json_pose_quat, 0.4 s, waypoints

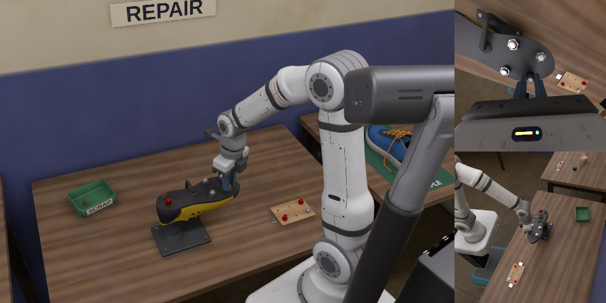R 459 31 193, 1 0 -100, 30 -95 0, 15. Base. Camera -260 609 1057, 61 -48 -63, -58 -81 6
{"arm": {"position": [0.459, 0.031, 0.193], "rotation": [0.000, 0.988, 0.154, 0.004], "gripper": 0.015}, "base": [0.000, 0.000, 0.000]}

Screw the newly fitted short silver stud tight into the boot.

{"arm": {"rotation": [0.001, 0.988, 0.154, 0.003], "gripper": 0.030}}
